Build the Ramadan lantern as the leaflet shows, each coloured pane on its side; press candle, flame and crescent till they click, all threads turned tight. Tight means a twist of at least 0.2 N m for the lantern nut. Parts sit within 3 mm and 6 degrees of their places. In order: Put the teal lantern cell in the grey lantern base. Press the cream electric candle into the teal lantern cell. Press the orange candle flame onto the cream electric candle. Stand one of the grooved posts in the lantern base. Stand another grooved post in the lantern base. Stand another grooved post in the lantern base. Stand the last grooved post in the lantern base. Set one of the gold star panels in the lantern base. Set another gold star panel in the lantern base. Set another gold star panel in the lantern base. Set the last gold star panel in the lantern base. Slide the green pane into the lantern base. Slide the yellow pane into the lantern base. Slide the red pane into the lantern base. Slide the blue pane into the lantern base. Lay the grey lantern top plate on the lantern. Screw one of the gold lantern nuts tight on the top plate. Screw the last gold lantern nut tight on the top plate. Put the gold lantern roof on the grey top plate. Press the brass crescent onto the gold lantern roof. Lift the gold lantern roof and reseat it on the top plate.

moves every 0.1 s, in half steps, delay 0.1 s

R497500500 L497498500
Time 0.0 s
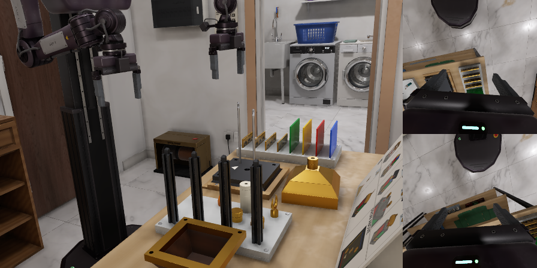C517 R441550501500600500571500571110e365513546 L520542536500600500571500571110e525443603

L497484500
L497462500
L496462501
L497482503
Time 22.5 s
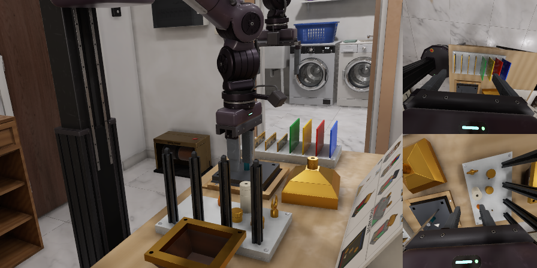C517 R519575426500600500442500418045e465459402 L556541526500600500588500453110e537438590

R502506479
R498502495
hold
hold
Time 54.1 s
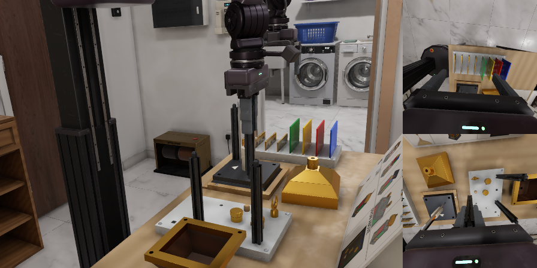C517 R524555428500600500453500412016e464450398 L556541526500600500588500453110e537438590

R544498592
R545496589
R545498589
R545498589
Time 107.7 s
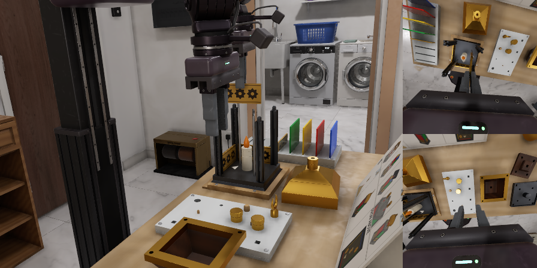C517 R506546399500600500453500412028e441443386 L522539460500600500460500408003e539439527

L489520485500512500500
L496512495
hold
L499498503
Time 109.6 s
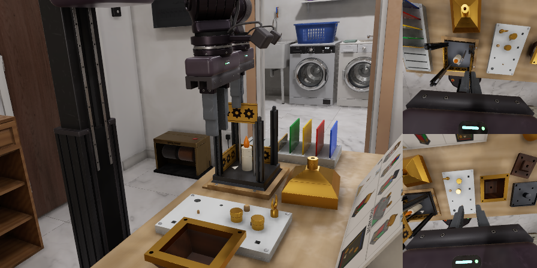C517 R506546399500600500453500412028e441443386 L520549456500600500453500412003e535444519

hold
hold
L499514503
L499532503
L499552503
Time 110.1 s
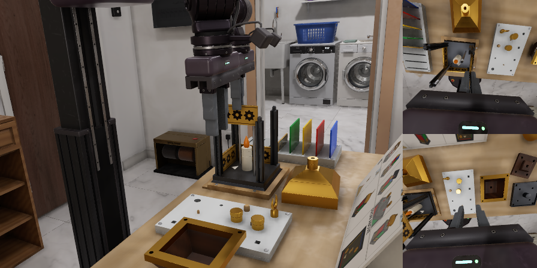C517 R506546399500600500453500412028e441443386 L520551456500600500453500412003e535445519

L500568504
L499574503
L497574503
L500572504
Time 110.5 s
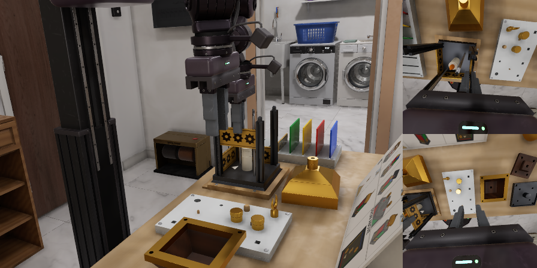C517 R506546399500600500453500412028e441443386 L520566456500600500453500412003e532454517

L499570503
L499560503
L497546503
L499528503
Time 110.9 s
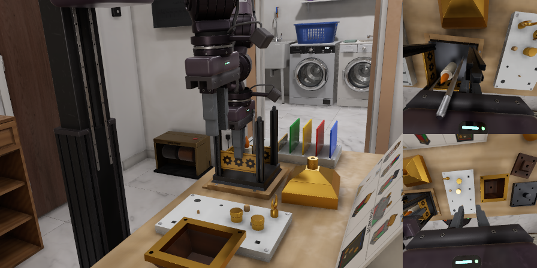C517 R506546399500600500453500412028e441443386 L520581456500600500453500412003e527464514

L499516503500500500515e489522500
L500506504
hold
hold
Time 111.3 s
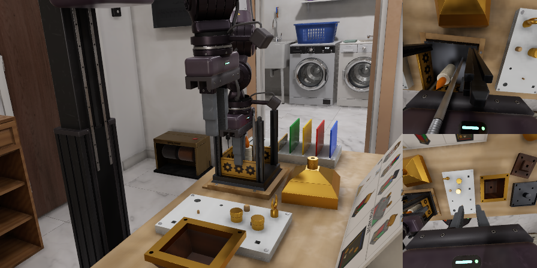C517 R506546399500600500453500412028e441444386 L520584456500600500453500412010e525468514

hold
hold
hold
hold
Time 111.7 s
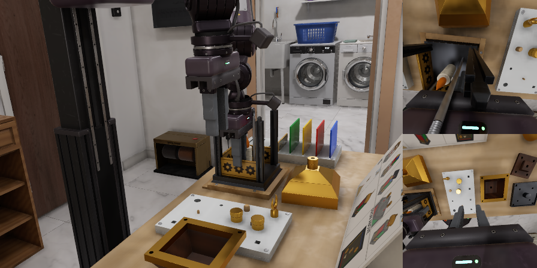C517 R506546399500600500453500412028e441444386 L520584456500600500453500412018e525468514

hold
hold
hold
hold
L499478503
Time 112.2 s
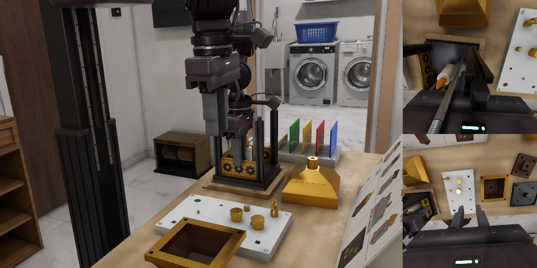C517 R506546399500600500453500412028e441444386 L520584456500600500453500412018e525468514

L499454503
L500428504
L499410503
L499400503
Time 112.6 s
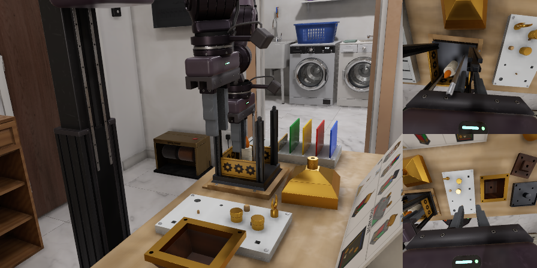C517 R506546399500600500453500412028e441444386 L520570456500600500453500412018e531459517

L498398505
L504406514500494500500
L513420523500488500500
L522444538500480500500
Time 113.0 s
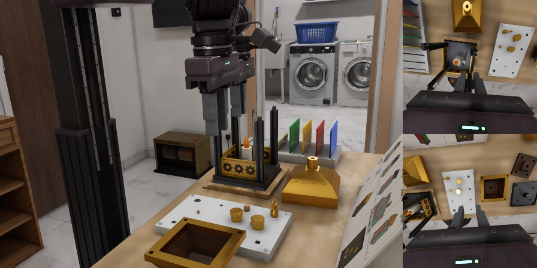C517 R506546399500600500453500412028e441444386 L521551457501600500456500410018e536451521

L529468550501472502500e523480545
L535488559501466502500
L539500561500464500500
L540506563500464500500
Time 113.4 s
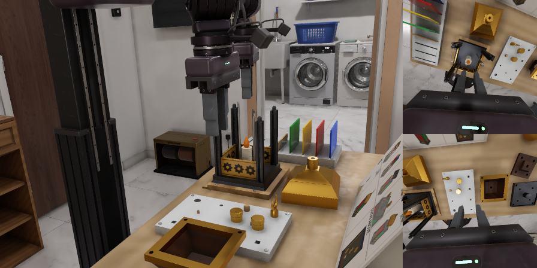C517 R506546399500600500453500412028e440444386 L528545468500600500477500403018e541446532

L540506563500464500500
L539504561500464500500
L537504562500466500500
L539504561500464500500
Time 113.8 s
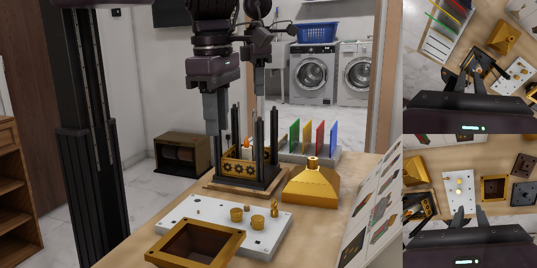C517 R506546399500600500453500412028e440444386 L537547481500600500504500400018e544447547

L539504561500464500500
L539504561500464500500e500494553
L537506562500464500500e497498547
L536508560500466500500
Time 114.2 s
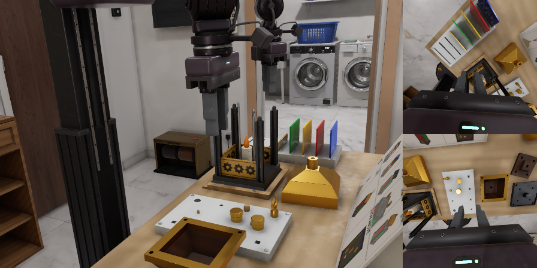C517 R506546399500600500453500412028e440444386 L546548494500600500532499405018e545447560

L535512559500466500503
L535518552500464500500
L531526549500464500500
L527536545500464500500
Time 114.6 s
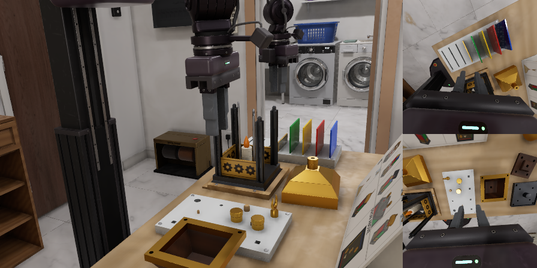C517 R506546399500600500453500412028e441443386 L554552506500600500556500417021e543448571

L525546539500464500500
L519562533500466500500
L513574525501466497500
L507584515501468497500e497544473
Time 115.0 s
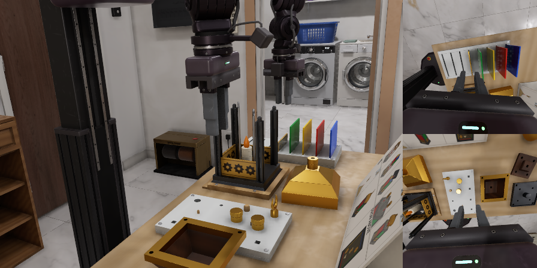C517 R506546399500600500453500412028e441443386 L559564515500600500576500435021e541454575

L503584507500472500500e496544467
L502566504500480500500e494538472
L498544501499486498500e495528480
L498522501
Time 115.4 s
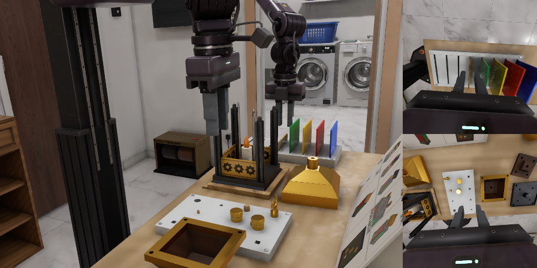C517 R506546399500600500453500412028e441443386 L561580516500600500587500451021e540463571

hold
L498498501
hold
hold
hold
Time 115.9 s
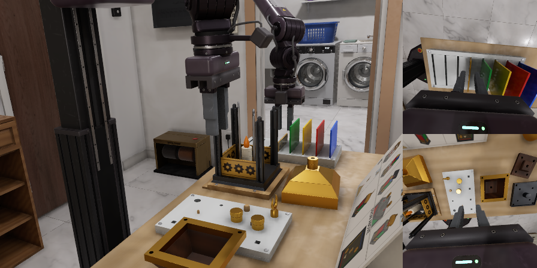C517 R506546399500600500453500412028e440444386 L560582516501600500588500453021e540464570

hold
L497498499
hold
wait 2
L498514501
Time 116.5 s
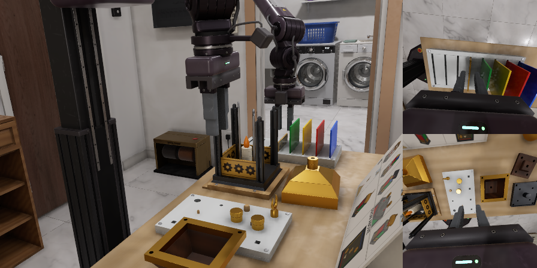C517 R506546399500600500453500412028e440444386 L560582516501600500588499453021e540464570

L497530499
L496534500
L498530501
L498518501
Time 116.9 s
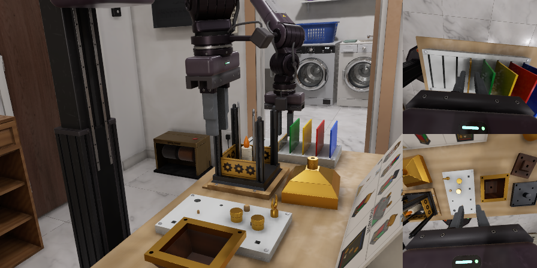C517 R506546399500600500453500412028e440444386 L560588515500600500588500452021e539468567

hold
L498498501
L498498501500500500479
hold
hold
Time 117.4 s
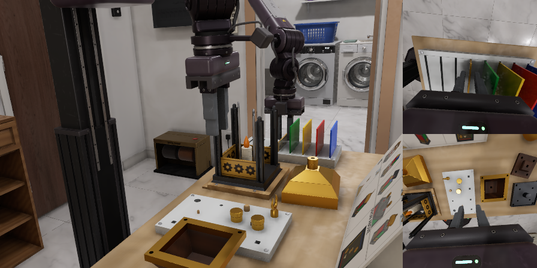C517 R506546399500600500453500412028e440444386 L560590515500600500588500453021e539469566

hold
hold
hold
hold
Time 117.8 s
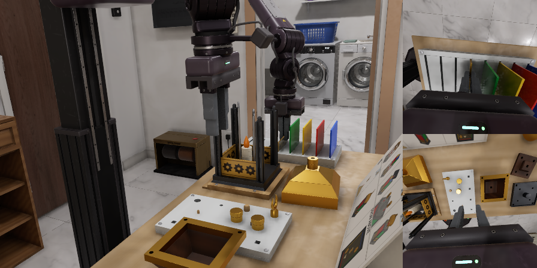C517 R506546399500600500453500412028e440444386 L560590515500600500588500453003e539469566

hold
L499484503
L499466503
L498444501
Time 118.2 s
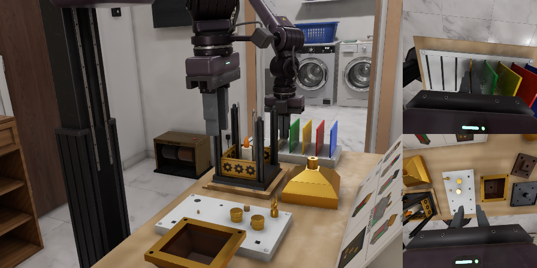C517 R506546399500600500453500412028e440444386 L560587515500600500588500453003e539467568

L498424501
L499408503e510452526
L498402501e509448524
L498400501
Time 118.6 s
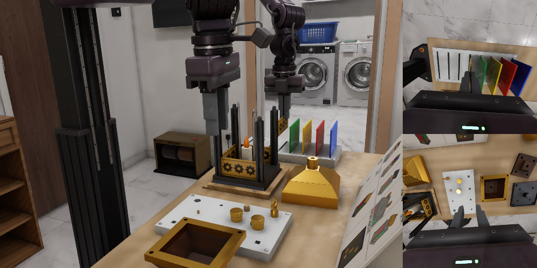C517 R506546399500600500453500412028e440443386 L560571515501600500588499453003e540460573

L496400500
L494402492
L489410481
L481424458
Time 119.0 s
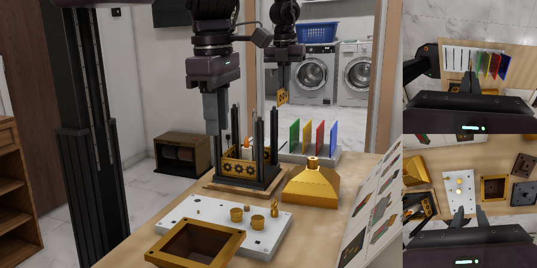C517 R506546399500600500453500412028e440444386 L560549514501600500588499453003e541450579

L473442440e516476449
L467462423e518470428
L463478414e516480418
L460490408e512486405
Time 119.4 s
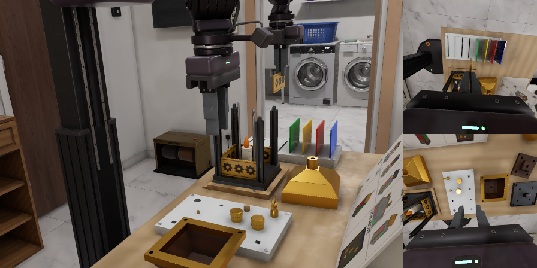C517 R506546399500600500453500412028e441443386 L553538497500600500588500453003e545443566

L460496408e504490404
L462496407498498501500e496494405
L460500413e492494405
L464508422e487492409
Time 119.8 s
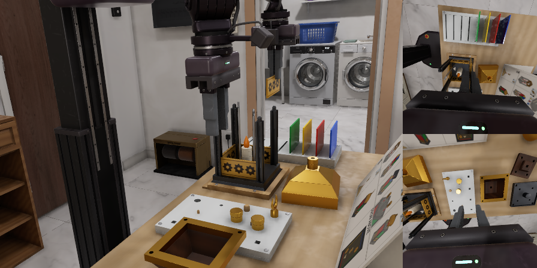C517 R506545399500600500453500412028e440443386 L546537479500600500588500453003e545442550

L471516436
L481518458
L489518481
L498512495
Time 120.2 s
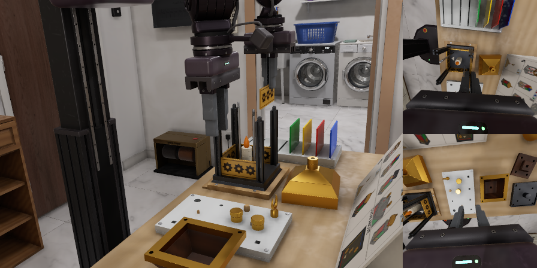C517 R506546399500600500453500412028e440444386 L540541466500600500588500453003e542442535

hold
hold
hold
hold
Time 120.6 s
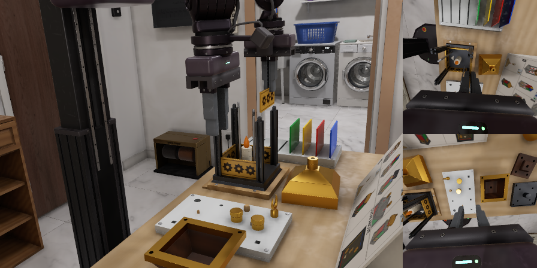C517 R506546399500600500453500412028e440443386 L540542465500600500588500453003e541443533

hold
hold
L498498505
hold
hold
